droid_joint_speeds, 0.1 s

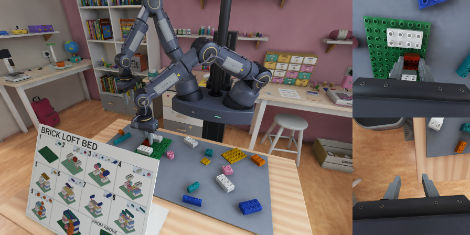R joints 49 7 3 122 -24 39 -118, 260 -441 130, 0 0 -100, 100 -1 0, 45. L joints -48 80 -7 57 -8 57 51, 446 -220 38, 0 0 -100, -1 -100 0, 30. Torso joints 542. Base. Camera 993 162 557, -79 -33 -51, -39 92 0

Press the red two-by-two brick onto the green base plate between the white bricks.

[0.00, 0.00, 0.00, 0.00, 0.00, 0.00, 0.00, 0.59, 0.01, 0.03, -0.01, 0.08, 0.00, -0.09, 0.01, 0.99, 0.000, 0.000, 0.000, 0.00]
